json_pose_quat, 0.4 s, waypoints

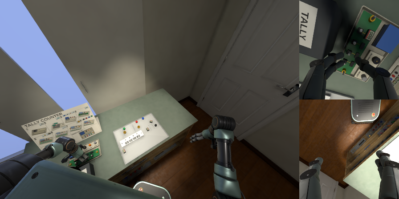R 452 -259 1014, 0 0 -100, 0 100 0, 126, tips 0 -75 146, 12 74 147, -12 74 147. L 222 530 854, -1 -1 -100, 45 89 -1, 26, tips 0 23 146, 12 -20 146, -12 -20 147. Base. Head 14 46. Camera 130 20 1664, 68 16 -72, 23 -97 0
{"right": {"position": [0.452, -0.259, 1.014], "rotation": [0.000, 0.000, -1.000, 0.000], "gripper": 0.126, "thumb": [0.000, -0.075, 0.146], "index": [0.012, 0.074, 0.147], "middle": [-0.012, 0.074, 0.147]}, "left": {"position": [0.222, 0.530, 0.854], "rotation": [0.003, -0.231, -0.973, 0.006], "gripper": 0.026, "thumb": [0.000, 0.023, 0.146], "index": [0.012, -0.020, 0.146], "middle": [-0.012, -0.020, 0.147]}, "base": [0.000, 0.000, 0.000], "head": [0.237, 0.801]}

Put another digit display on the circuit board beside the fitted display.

{"right": {"position": [0.452, -0.258, 1.014]}, "left": {"position": [0.281, 0.439, 0.854], "rotation": [-0.001, 0.004, -1.000, 0.005], "gripper": 0.025, "thumb": [0.000, 0.022, 0.145], "middle": [-0.012, -0.020, 0.146]}}
